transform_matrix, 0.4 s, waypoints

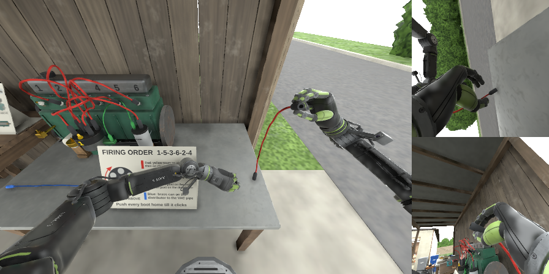R 459 -267 484, -13 99 4, 50 3 87, 14, tips 16 32 124, 25 60 126, 6 61 125, -10 43 56, -22 42 51. L 444 -111 121, 56 -53 -64, 69 73 0, 34, tips 15 -22 124, 23 -71 125, 6 -71 126, -10 -40 66, -22 -39 60. Base. Head 0 41. Camera 108 -2 678, 75 0 -66, 0 -100 0
right matrix: -0.857 0.499 -0.127 0.459 -0.132 0.026 0.991 -0.267 0.498 0.866 0.044 0.484; gripper: 0.014; thumb: 0.016 0.032 0.124; index: 0.025 0.060 0.126; middle: 0.006 0.061 0.125; ring: -0.010 0.043 0.056; little: -0.022 0.042 0.051
left matrix: -0.465 0.688 0.557 0.444 0.436 0.726 -0.532 -0.111 -0.770 -0.004 -0.638 0.121; gripper: 0.034; thumb: 0.015 -0.022 0.124; index: 0.023 -0.071 0.125; middle: 0.006 -0.071 0.126; ring: -0.010 -0.040 0.066; little: -0.022 -0.039 0.060
base: 0.000 0.000 0.000
head: 0.000 0.720

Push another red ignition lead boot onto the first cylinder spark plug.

right matrix: -0.857 0.500 -0.126 0.470 -0.132 0.024 0.991 -0.266 0.499 0.866 0.045 0.484; gripper: 0.000; thumb: 0.018 0.053 0.117; index: 0.022 0.049 0.122; middle: 0.006 0.053 0.121; ring: -0.011 0.043 0.056; little: -0.022 0.041 0.051
left matrix: -0.464 0.688 0.558 0.443 0.436 0.726 -0.532 -0.110 -0.771 -0.004 -0.637 0.122; ring: -0.010 -0.040 0.067; little: -0.021 -0.038 0.060
